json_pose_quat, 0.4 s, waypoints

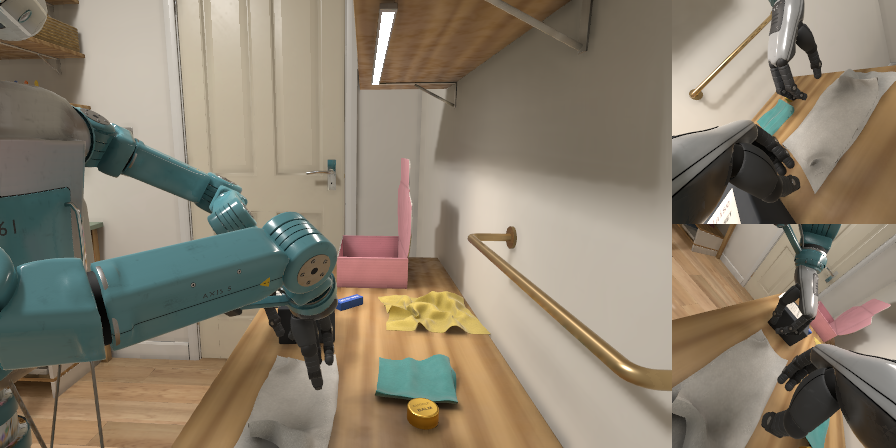R 577 -24 73, 14 0 -99, -1 100 0, 44, tips 15 18 124, 21 76 125, 4 76 126. L 502 126 54, 4 -1 -100, -97 25 -4, 11, tips 15 -34 124, 21 -60 125, 4 -60 125. Base. Camera 637 -543 378, -7 98 -19, 100 7 0
{"right": {"position": [0.577, -0.024, 0.073], "rotation": [0.070, -0.005, 0.998, -0.002], "gripper": 0.044, "thumb": [0.015, 0.018, 0.124], "index": [0.021, 0.076, 0.125], "middle": [0.004, 0.076, 0.126]}, "left": {"position": [0.502, 0.126, 0.054], "rotation": [0.011, -0.611, 0.791, -0.015], "gripper": 0.011, "thumb": [0.015, -0.034, 0.124], "index": [0.021, -0.060, 0.125], "middle": [0.004, -0.060, 0.125]}, "base": [0.000, 0.000, 0.000]}

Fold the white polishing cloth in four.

{"right": {"rotation": [0.071, -0.005, 0.997, -0.003], "gripper": 0.045, "thumb": [0.015, 0.017, 0.124]}, "left": {"position": [0.500, 0.126, 0.056], "rotation": [0.013, -0.597, 0.802, -0.011], "gripper": 0.019, "thumb": [0.015, -0.028, 0.124], "index": [0.021, -0.065, 0.125], "middle": [0.004, -0.065, 0.125]}}
